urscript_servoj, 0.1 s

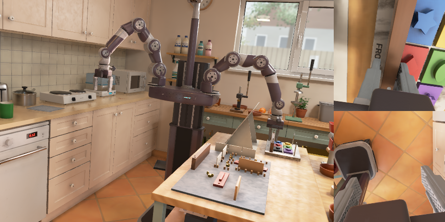R joints 43 18 14 110 0 38 -43, 322 -434 262, 0 0 -100, 0 -100 0, 94. L joints 101 44 35 77 0 24 79, -18 595 66, 0 1 -100, -1 100 1, 27. Torso joints 867. Base. Camera 1843 592 486, -92 -35 -18, -37 92 10
servoj([0.7499, 0.3178, 0.2366, 1.9185, -0.0015, 0.6690, -0.7485]) # right
rq_move(0) # right
servoj([1.7641, 0.7617, 0.6123, 1.3485, 0.0051, 0.4122, 1.3832]) # left
rq_move(181) # left
set_torso([0.867])
set_base([0.000, 0.000, 0.0000])

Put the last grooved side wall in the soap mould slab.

servoj([1.7664, 0.7364, 0.6161, 1.3687, 0.0052, 0.4135, 1.3807]) # left
set_base([0.000, 0.000, 0.0004])
